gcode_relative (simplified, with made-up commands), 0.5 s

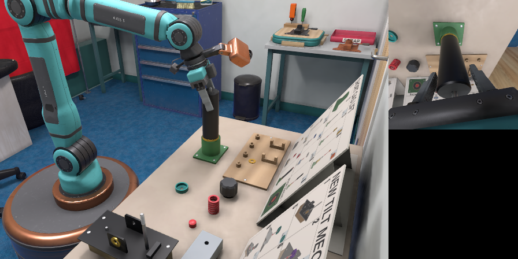R 656 -85 196, 35 -2 -94, 6 100 0, 68. Camera 781 -970 606, -18 85 -50, 98 19 -3

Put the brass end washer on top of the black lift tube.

G91 G1 X-3.4 Y-0.4 Z16.8
